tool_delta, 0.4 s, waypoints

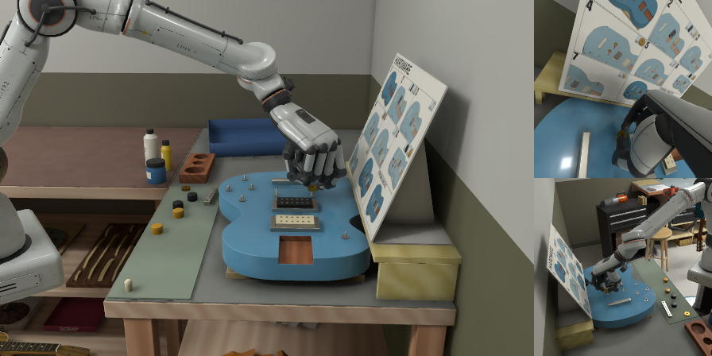R 101 431 1082, 0 100 0, 84 0 -54, 5, tips 24 47 155, 25 84 158, 9 64 89, -14 61 79, -31 59 72. Base. Camera 512, 0 35 94, 100 0 0

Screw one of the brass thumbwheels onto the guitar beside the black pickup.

R500500508500500500495t500506498i501494497m500500500r499500500l501500500 B500500500
